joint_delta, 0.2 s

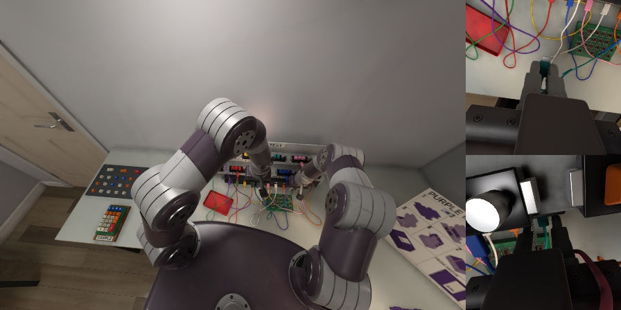R joints 5 48 48 67 19 11 -31, 478 -212 51, 13 5 -99, 13 -99 -3, 23. L joints -34 20 33 103 -8 21 50, 364 -4 229, 7 1 -100, 14 -99 0, 11. Torso joints 843. Base. Camera 15 15 909, 57 13 -81, 22 -98 0

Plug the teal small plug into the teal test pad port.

R504426517556500502497500 L500499500501499499501489 B500500500
